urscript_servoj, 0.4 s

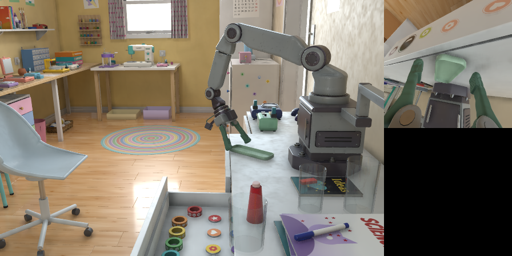R joints 29 70 93 8 52 4, 282 -129 29, -45 37 -81, -64 -77 0, 100. Camera 339 1185 452, 9 -96 -27, -100 -8 -2
servoj([0.5047, 1.2161, 1.6302, 0.1384, 0.9123, 0.0686])
rq_move(1)

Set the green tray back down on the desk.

servoj([0.5117, 1.0837, 1.6281, 0.1217, 1.0464, 0.0867])
